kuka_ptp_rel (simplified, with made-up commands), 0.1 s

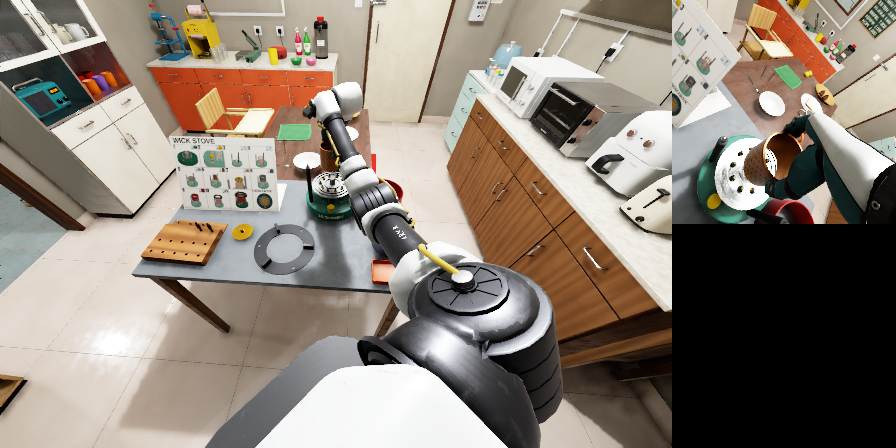R joints 53 31 63 16 -82 7, 610 -523 286, 0 1 -100, 92 -40 0, 69, tips 15 4 124, 24 89 125, 6 88 125, -10 42 56, -22 42 52. Torso joints 413. Base. Head -41 49. Camera 55 -57 713, 49 -43 -76, -66 -75 0

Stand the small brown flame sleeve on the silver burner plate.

PTP_REL {A1 -0.84, A2 -0.26, A3 -1.49, A4 -0.40, A5 2.24, A6 0.80}
GRIP(54.3)
